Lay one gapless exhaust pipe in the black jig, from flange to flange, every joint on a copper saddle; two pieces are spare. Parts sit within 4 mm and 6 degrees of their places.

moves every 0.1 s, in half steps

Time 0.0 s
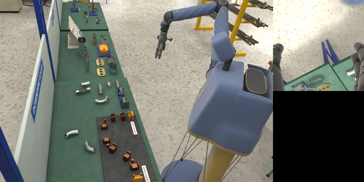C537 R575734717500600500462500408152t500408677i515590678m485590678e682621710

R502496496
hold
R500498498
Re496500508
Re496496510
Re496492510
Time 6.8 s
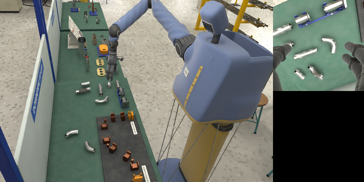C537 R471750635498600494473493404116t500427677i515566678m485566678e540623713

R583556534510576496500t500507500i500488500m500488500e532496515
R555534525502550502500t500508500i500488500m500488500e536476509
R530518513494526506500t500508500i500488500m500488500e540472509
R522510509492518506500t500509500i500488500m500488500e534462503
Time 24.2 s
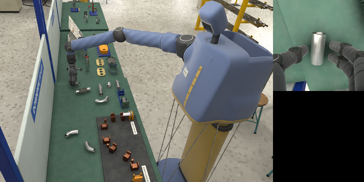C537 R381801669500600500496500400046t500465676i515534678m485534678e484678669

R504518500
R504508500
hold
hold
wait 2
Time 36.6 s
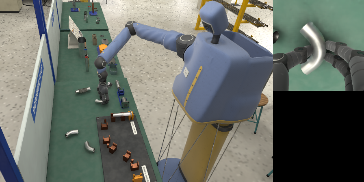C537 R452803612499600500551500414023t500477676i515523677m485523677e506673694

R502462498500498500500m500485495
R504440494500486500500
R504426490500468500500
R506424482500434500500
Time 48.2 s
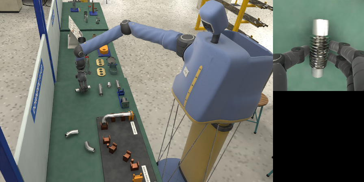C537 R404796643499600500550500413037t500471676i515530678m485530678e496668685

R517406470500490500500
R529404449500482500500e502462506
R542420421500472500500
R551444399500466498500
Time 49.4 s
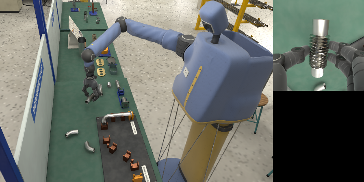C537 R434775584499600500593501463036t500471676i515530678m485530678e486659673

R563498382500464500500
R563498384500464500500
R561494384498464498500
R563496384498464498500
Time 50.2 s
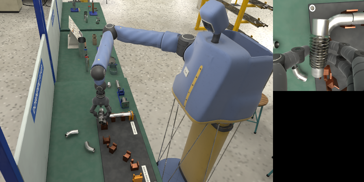C537 R459776535500600500599500514036t500471676i515530678m485530678e466663638

R548510413498482500500
R536514433498490500500
R525516457
R515516476e485426452
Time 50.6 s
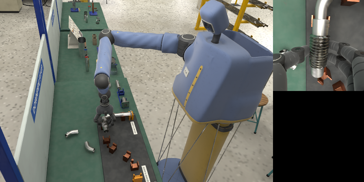C537 R467779521500600500597500523036t500471676i515530678m485530678e462667623

R508510490e487418468
hold
hold
hold
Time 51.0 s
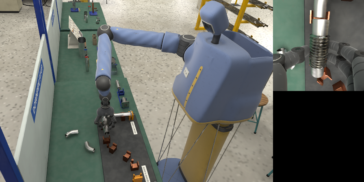C537 R467781519500600500597500523036t500471676i515530678m485530678e461656619

hold
hold
R502498498
hold
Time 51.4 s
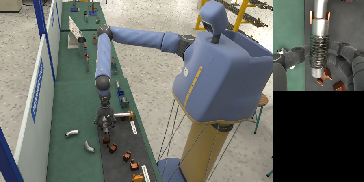C537 R467781519500600500597500523036t500471676i515530678m485530678e461656619

hold
hold
R500508498
R500520498
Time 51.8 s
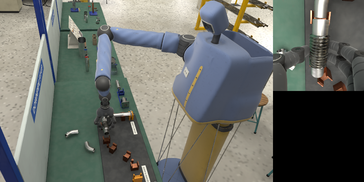C537 R467783519500600500597500523036t500471676i515530678m485530678e461657619

R500528498
R502526498
R502522498
R502518500
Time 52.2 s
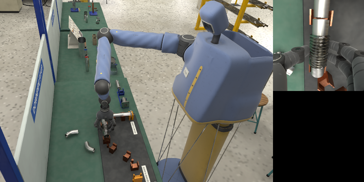C537 R467789519500600500597500523036t500471676i515530678m485530678e460661618

R502516502
R502516502
R502514502
R504510500
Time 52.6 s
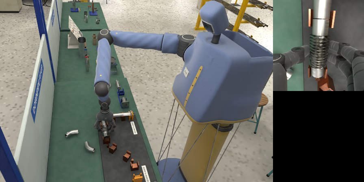C537 R466793520500600500597500523036t500471676i515530678m485530678e461664618

R504504500
R502500498
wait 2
Rt500514496i500487497m500488497
Rt500505499i500496499m500496499
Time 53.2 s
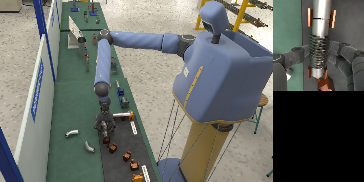C537 R466793520500600500597500523037t500470676i515530678m485530678e461665618

R502496500t500499500i500501500m500501500
Rt500498500i500502500m500502500
R504494500t500497500i500503500m500503500
R504492498t500497500i500504500m500504500
R502484498t500494500i500505500m500505500
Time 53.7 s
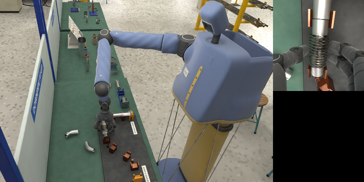C537 R467792520500600500597500523044t500467676i515533678m485533678e461664618

R502472498
R502456498e500470508
R500444494500506500500
R488438484500534500500
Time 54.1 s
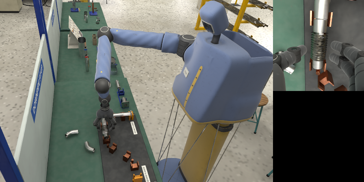C537 R466786520500600499597500523053t500462676i515537678m485537678e461659619

R479442475500564500500
R471454467500586500500
R467468461500598500500e493502474
R467480459502602500500e493508464
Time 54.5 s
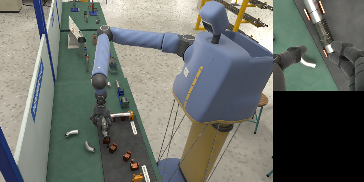C537 R460775513500600499594500465053t500462676i515537678m485537678e460657616

R465486457502604500500
R465492457500604500500
R463494459500604500500e495522464
R465500459500606502500e495520460
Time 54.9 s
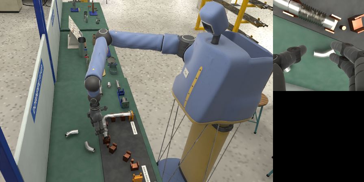C537 R452773505500600500544500410053t500462676i515537678m485537678e459661608

R463504455500608502500e497526462
R465512457500610502500e497534460
R465516459500610502500e499536460
R471530463500600502500e499518460
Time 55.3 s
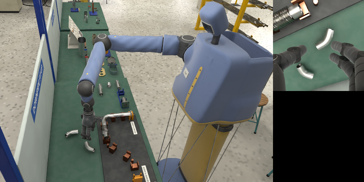C537 R445775497500600500475500403053t500462676i515537678m485537678e458666599

R475538469498584500500e497484458
R485544480498554502500e497472466
R494534490500524502500e499472474
R500520498e500484484
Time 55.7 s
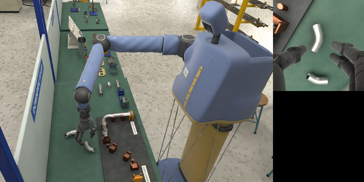C537 R440784491500600500430500429053t500462676i515537678m485537678e457662591

R502508500e500498494
Re500502504
hold
hold
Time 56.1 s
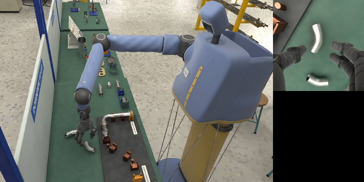C537 R440786492500600500430500429053t500462676i515537678m485537678e457661590

R508510496
R512526494500502500500
R512544494
R510554494498504500500
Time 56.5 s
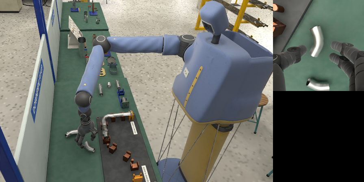C537 R441791491500600500429500429053t500462676i515537678m485537678e458665589

R508552496e502534490
R504538498
R504526498
R504522498
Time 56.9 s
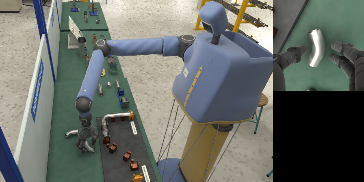C537 R442801490500600499428500430053t500462676i515537678m485537678e458670588

R504512498
R502504498
R502498500
hold
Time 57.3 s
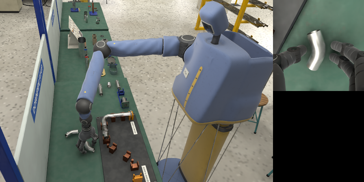C537 R442803490500600499429500430053t500462676i515537678m485537678e458672587

hold
hold
Rt500506500i500494500m500494500
Rt500512500i500488500m500488500
Rt500512500i500488500m500488500
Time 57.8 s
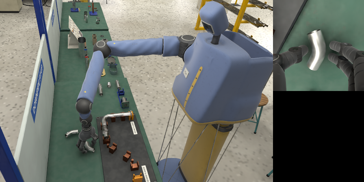C537 R442803490500600499429499430042t500467677i515532678m485532678e458671587

Rt500512500i500488500m500488500
Rt500503499i500498499m500498499
Rt500508497i500494498m500494498
Rt500516494i500488496m500489496
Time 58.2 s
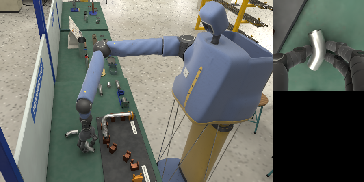C537 R442803490500600499429499430027t500475676i515524678m485524678e458671587

Rt500519492i500485495m500485495
R502492498t500518493
R502480498t500519493i500484495m500484495
R504464498
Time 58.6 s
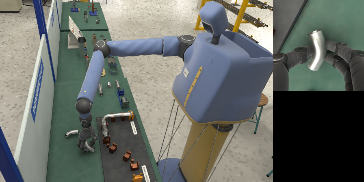C537 R442801490500600499429499430023t500477675i515523677m485523677e458671588

R506448500
R510432500502502500500e498462508
R518414502502506500500e498450512
R536404501502510500500e498450514
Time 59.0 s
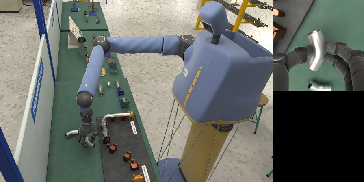C537 R444788490500600499427499431023t500477676i515523678m485523677e457663590

R566414504502514500500e498434510
R592436507502514498500e500438506
R602464507502512498500e500466504
R600496507502510498500e500504500
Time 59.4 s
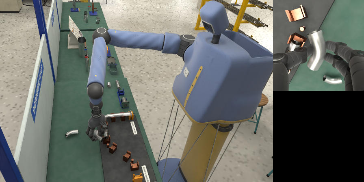C537 R460775492499600500421500439023t500477676i515523678m485523677e457651592

R582510504502508498500e498516498
R562518502e498522498
R538522501500502498500e500522498
R522518499
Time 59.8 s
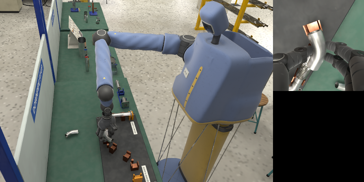C537 R473779493500600500419500442023t500477676i515523678m485523677e457655591

R510508498
R506504500
hold
hold
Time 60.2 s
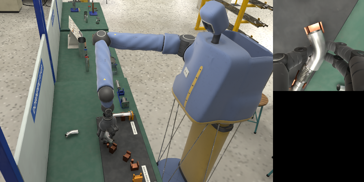C537 R474780493501600500419501442023t500477676i515523678m485523677e457656591

R502510500
R502522502498502500500
R502530502
R502528502
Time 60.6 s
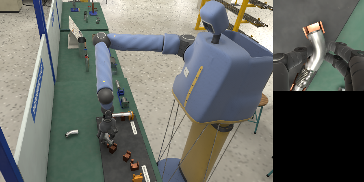C537 R474784493501600499418500443023t500477676i515523678m485523677e457659592

R504524500
R504520500
R502516502
R502516502
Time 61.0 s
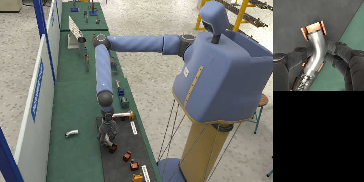C537 R474790494501600499418500442023t500477676i515523678m485523677e458663592

R502514502
R502514500
hold
hold
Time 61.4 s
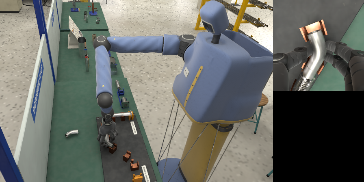C537 R474792494501600499418500443023t500477676i515523677m485523677e458665592

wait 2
Rt500510497i500492498m500492498
Rt500500499i500499500m500499500
R502496498t500499500i500501500m500501500
Rt500498500i500503500m500503500
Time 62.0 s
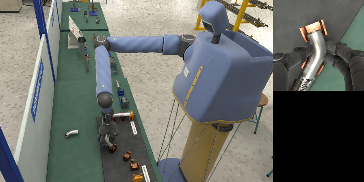C537 R474792494501600499418500443026t500475676i515524678m485524678e458665592

R502496500t500497500i500504500m500504500
R502492500t500492500i500508500m500508500e500494498
R502482498t500491500i500508500m500508500e500488498
R504472498e498482504
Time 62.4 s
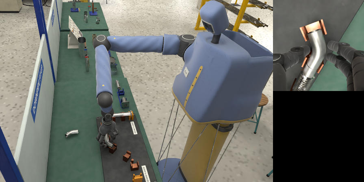C537 R474791494501600499418500443041t500468676i515531678m485531678e458663592

R504458502
R504446510500498500500
R501430534500494500500
R504436568502488500500e504454574
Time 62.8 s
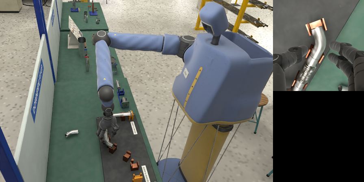C537 R474780497500600499419500441046t500465676i515533678m485534678e458656597

R505450600502472500500e511456598
R505470620500456500500e519470618
R506490630502444498500e525484627
R504492632502438500500e532480631
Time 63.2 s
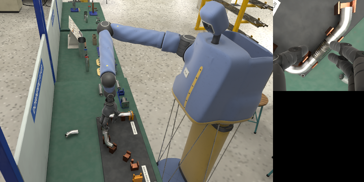C537 R475773521500600499439499420046t500465676i515534678m485534678e461649621

R506498632502436500500e540488629
R506496630502436500500e546488629
R508500630502436500500e554494629
R506496630502436500500e562494628
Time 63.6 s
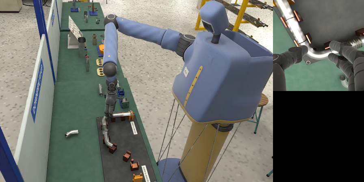C537 R475773549500600499482499402046t500465676i515534678m485534678e471646648

R506500632502434500500e572500628
R504498632502434500500e582500632
R504496630502436500500e589506628
R506496630502436500500e597512621
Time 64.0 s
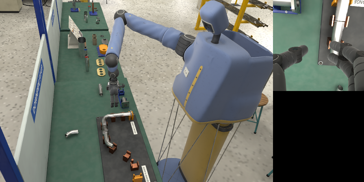C537 R476773578500600500529500404046t500465676i515534678m485534678e488646676

R506498630502434500500e605510619
R506498630502434500500e611514611
R505496626502436502500e615520601
R505498624502438502500e617526591
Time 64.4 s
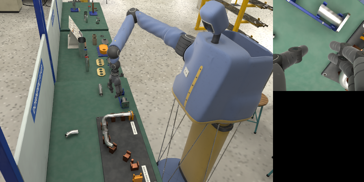C537 R477773606500600500570500428046t500465676i515534678m485534678e511649699

R503498624502438500500e618528585
R503498624502438500500
R505498624502438500500
R503498624502438502500
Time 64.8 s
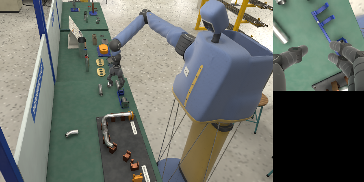C537 R477774632500600499594500466046t500465676i515534678m485534678e536655715

R503498624502438502500
R503500624502438502500e607538537
R503508622502444500500e597540529
R503518618502452500500
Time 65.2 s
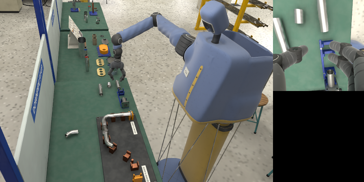C537 R478775659500600499600500509046t500465676i515534678m485534678e559663724

R503528600502466502500
R502540574502482502500
R501540542
R500536518502498500500
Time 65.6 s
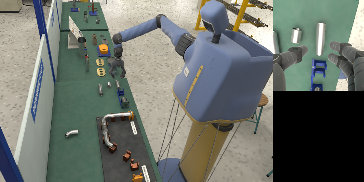C537 R478782675500600499597500525046t500465676i515534678m485534678e568666726

R500522504e492486500
Re496490500
hold
hold
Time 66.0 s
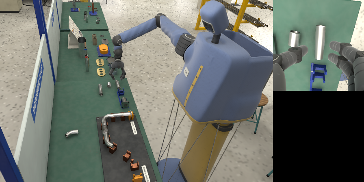C537 R478786677500600500597500525046t500465676i515534678m485534678e567664726

hold
hold
hold
hold
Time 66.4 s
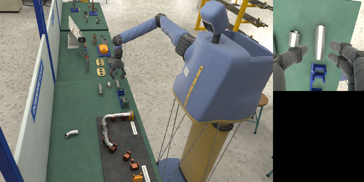C537 R478786677500600500597500525046t500465676i515534678m485534678e567664726

R502496498
hold
hold
R502500498
R506514496
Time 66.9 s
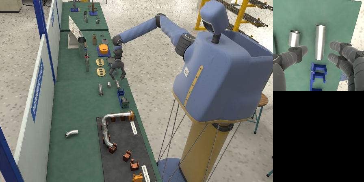C537 R478787677500600500597500525046t500465676i515534678m485534678e567664726

R510532494e488490498
R510548494500498502500
R508556496
R506548498
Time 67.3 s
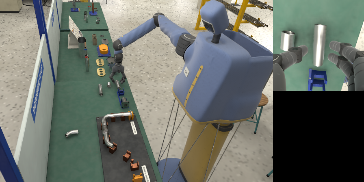C537 R479797676500600500597500526046t500465676i515534678m485534678e563662725

R504536498
R502524498
R504518498
R504510498
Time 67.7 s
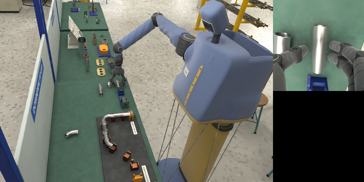C537 R479803676499600500597501526046t500465676i515534678m485534678e560662724

hold
hold
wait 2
Rt500503500i500496500m500496500
Rt500511500i500488500m500489500
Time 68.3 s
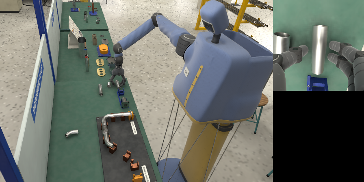C537 R479803676499600500597501526043t500467676i515531678m485532678e560662724

Rm500489500
Rt500511500i500489500m500489500
Rt500500499i500500499m500500499
Rt500507496i500495497m500495497
